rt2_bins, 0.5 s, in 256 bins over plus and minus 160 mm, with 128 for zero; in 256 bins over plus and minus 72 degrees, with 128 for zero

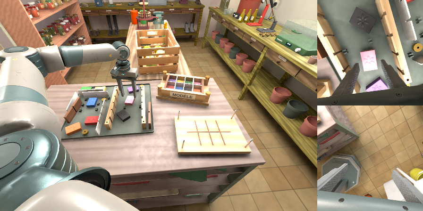R 434 -377 1031, 0 0 -100, 0 -100 0, 128. L 539 542 895, 0 0 -100, -43 90 0, 63. Base. Head 34 45. Camera 122 47 1426, 58 40 -71, 56 -83 0

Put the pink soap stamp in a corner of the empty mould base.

0 127 127 128 128 128 128 0 127 127 127 128 128 128 130 128 128 128 128 128
